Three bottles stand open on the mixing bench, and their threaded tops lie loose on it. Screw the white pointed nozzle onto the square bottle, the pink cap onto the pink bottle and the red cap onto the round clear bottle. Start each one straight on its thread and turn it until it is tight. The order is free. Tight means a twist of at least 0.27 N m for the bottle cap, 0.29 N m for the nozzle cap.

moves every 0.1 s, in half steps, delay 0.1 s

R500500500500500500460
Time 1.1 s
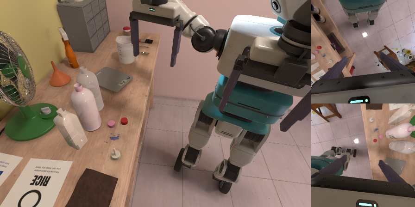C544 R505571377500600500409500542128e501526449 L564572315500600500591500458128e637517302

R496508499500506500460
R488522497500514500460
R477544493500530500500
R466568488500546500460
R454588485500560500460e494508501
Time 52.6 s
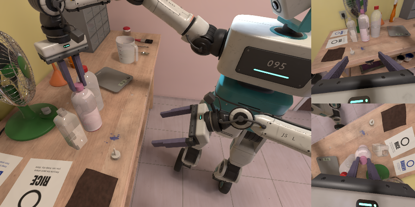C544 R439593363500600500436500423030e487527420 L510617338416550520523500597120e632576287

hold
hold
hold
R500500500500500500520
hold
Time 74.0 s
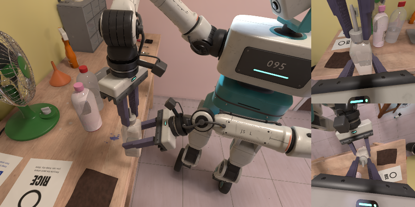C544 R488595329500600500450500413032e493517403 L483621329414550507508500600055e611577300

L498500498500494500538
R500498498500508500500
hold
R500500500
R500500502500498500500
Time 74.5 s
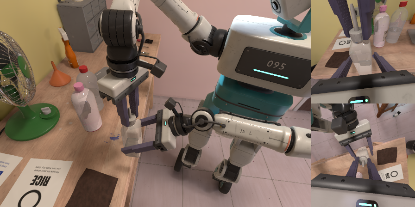C544 R488595329500600500447500415032e493517403 L483621329414550505506500600093e611578301

R502500502500496500500
R502498500500496500500 L502498500
L515498499
R498500500 L533500497
R487500501500502500500 L561502495e549522466
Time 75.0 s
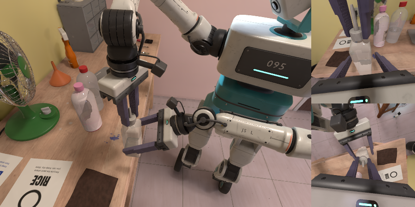C544 R488595329500600500449500414032e493517403 L485620329414550504505500600093e612578300

R472500506500504500500 L581502496
R451500509500508500500 L585500497
R429500513500512500500 L577500497
R419500514500514502500 L552502498
R416500516500514502500 L529502498
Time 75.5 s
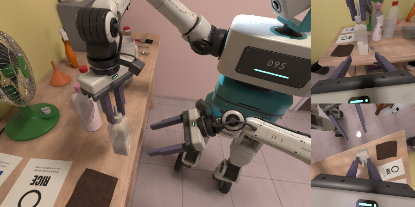C544 R475595331501600500443500418032e491519404 L505620328413550504505500600093e629583290

R416498516500514502500e487520495 L512502501
R416500516500514502500e486520489
R414500515500516502500e488520483
R410500516500516500500
R412500515500516500500
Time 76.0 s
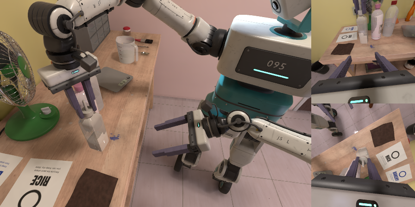C544 R449595336501600500430500428032e487526400 L508621328414550504505500600093e632583288

R417500514502514502500
R427502512501512504500
R442506509500510502500
R464514506500508502500
R483522502
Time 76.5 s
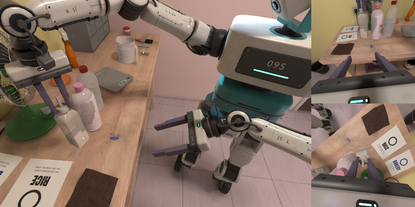C544 R432597339500600500423500436032e486532391 L507621328414550504505500600093e632583288

R494520501
R498516500
R500510500
hold
hold
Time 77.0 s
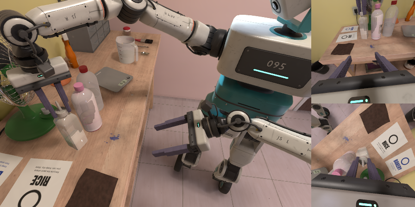C544 R431601339500600500423500436032e485533391 L508621328414550504505500600093e632583288

R500502500500500500518
hold
hold
hold
hold
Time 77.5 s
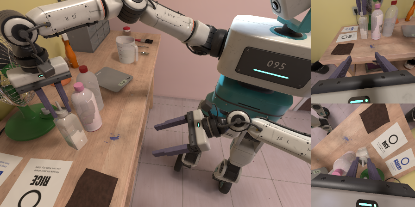C544 R431601339500600500423500436041e485533391 L508621328414550504505500600093e632583288

hold
R500494500
R500482500
R500462500
R502438500
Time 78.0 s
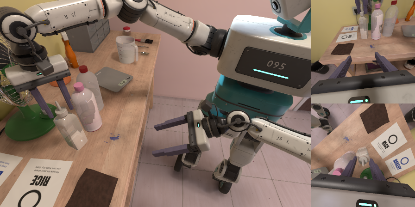C544 R431599339500600500423500436050e485533391 L508621328414550504505500600093e632583288

R511428505
R526432512
R542448524
R558470534e504468581
R560488534
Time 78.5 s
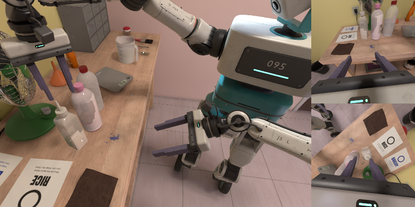C544 R440582344499600500423499436050e489523401 L508621328414550505505500600093e632583288

R544496524
R526500514
hold
hold
R500502500500500498500
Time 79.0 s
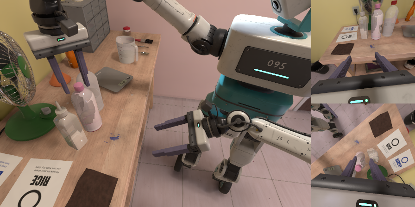C544 R446581347499600500423499436050e489522409 L508621328414550504505500600093e632583288

hold
hold
hold
hold
hold
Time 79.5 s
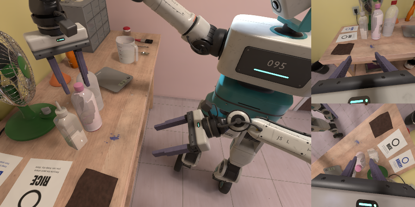C544 R446581347500600500423500436050e489522409 L508621328414550504505500600093e632583288

hold
hold
hold
hold
hold
